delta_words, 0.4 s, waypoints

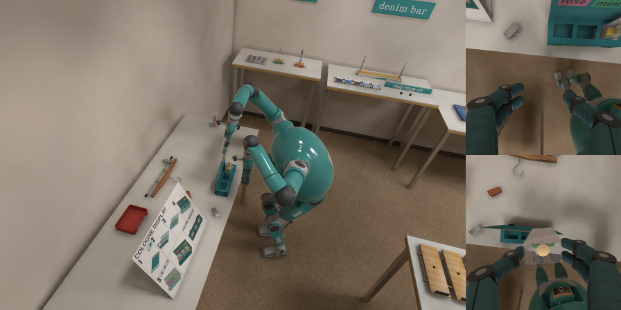R 25 1019 1256, -16 98 11, 7 -10 99, 53, tips 0 -36 145, 12 34 147, -12 34 147. L 135 1093 1051, 0 100 0, 23 0 97, 61, tips 0 40 146, 12 -38 147, -12 -38 147. Base. Camera 1307, 4 67 74, 100 -6 0

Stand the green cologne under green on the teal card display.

R right 30 down 54 near 60 tipaway 1 cw 8 tipleft 1 close 15t500510498i500491499m500492499 L right 0 tipaway 0 close 1t500500500i500500500m500500500 B500500500
